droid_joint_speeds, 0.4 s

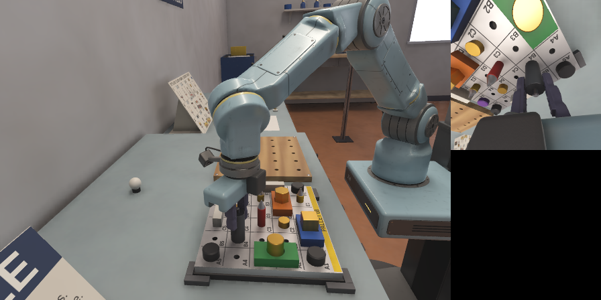R joints -39 44 3 74 -23 72 -129, 523 403 58, 0 0 -100, 47 88 0, 25. Torso joints 464. Base. Camera 489 820 359, 13 -92 -38, -99 -12 -5

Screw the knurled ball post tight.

[-0.26, 0.01, -0.41, 0.00, 0.32, 0.02, 1.30, 1.00, 0.000, 0.000, 0.000, 0.000]
